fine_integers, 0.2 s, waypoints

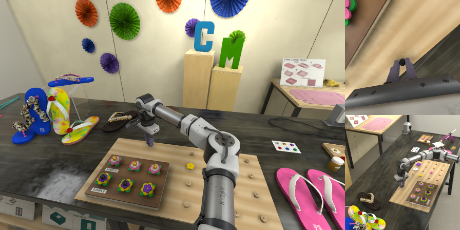R 760 331 33, 0 0 -100, 43 90 0, 17. Base. Camera 255 30 554, 80 29 -53, 34 -94 0
75992,33135,3262,6898,30646,-58,1709,0,0,0

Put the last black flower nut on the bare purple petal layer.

74082,32237,7062,4472,31090,-57,1128,-10,-12,-1
